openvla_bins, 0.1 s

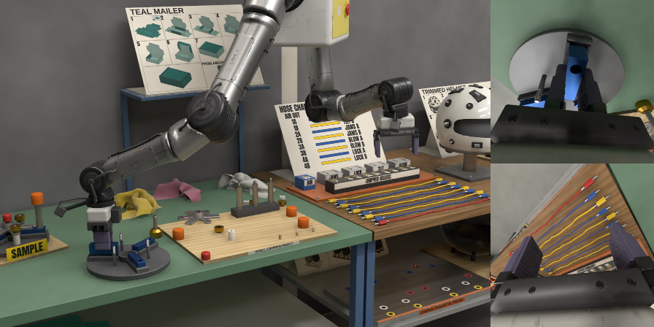R 431 -36 1926, 7 96 27, -100 6 6, 94. L -358 202 1708, 3 97 25, 2 -25 97, 19. Base. Camera 672, -2 -97 -25

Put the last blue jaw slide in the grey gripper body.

128 128 128 128 128 128 255 127 128 129 127 126 127 1 128 128 128
